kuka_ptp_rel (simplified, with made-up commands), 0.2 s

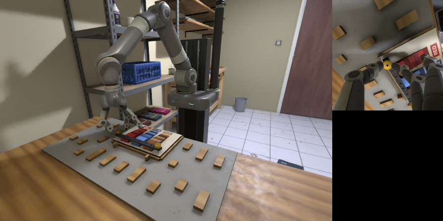R joints 17 26 9 104 -21 59 -170, 584 -92 83, 0 0 -100, -86 52 0, 20, tips 0 -23 176, 30 95 176, 0 20 177, -30 101 174. Torso joints 664. Base. Camera 1014 457 408, -79 -51 -35, -53 85 -3

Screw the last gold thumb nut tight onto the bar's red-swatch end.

PTP_REL {A1 0.01, A2 0.10, A3 -0.03, A4 -0.10, A5 0.00, A6 0.00, A7 -0.05}
GRIP(5.8)
